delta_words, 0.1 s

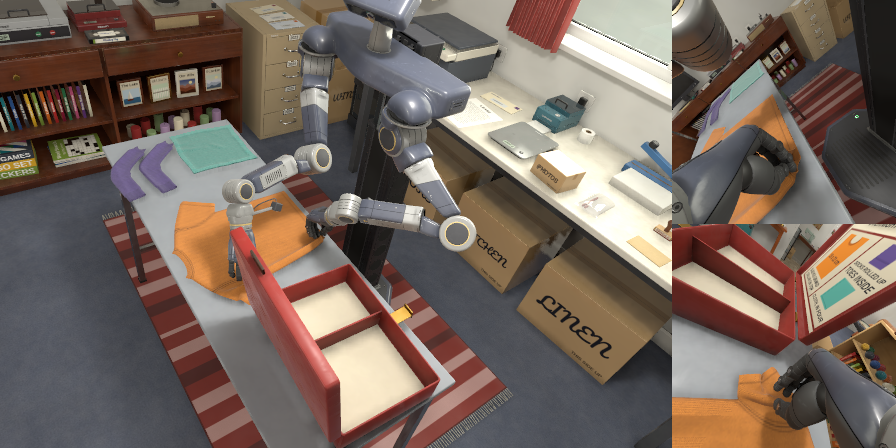R -105 1058 892, 0 100 0, 26 0 -97, 8, tips 13 34 124, 23 57 127, 4 57 126, -12 57 122, -28 58 109. L 102 1080 1100, 0 100 0, 57 0 -82, 0, tips 16 -53 119, 25 -47 123, 4 -54 125, -12 -48 122, -27 -50 110. Base. Camera 1120, 9 68 73, 99 -13 0

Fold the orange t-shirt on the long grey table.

R right 4 down 5 near 7 tipnear 1 tipright 1 open 9t501496501i499506498m500505500r500505500l500505500 L right 0t504483489i495510495m501509496r500500500l500500500 B500500500
